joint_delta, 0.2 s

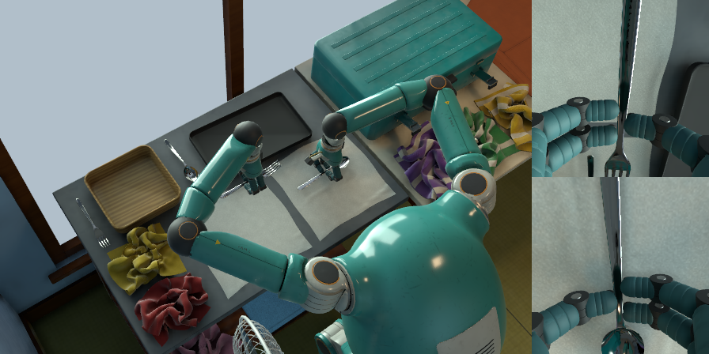R joints 112 53 -77 111 90 -85 82, 456 -65 794, 0 1 -100, 100 3 0, 2, tips 0 -11 129, 12 8 130, -12 8 130. L joints 115 72 -69 110 -79 94 67, 492 185 895, 1 -1 -100, 100 4 1, 3, tips 0 11 129, 12 -9 130, -12 -9 130. Torso joints 349. Base. Camera -315 675 2466, 43 -29 -85, -53 -85 2

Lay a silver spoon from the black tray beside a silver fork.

R493497496499492505510498t500504498i500496498m500497498 L500500500500500500500497t500495498i500503498m500503498 B500500500
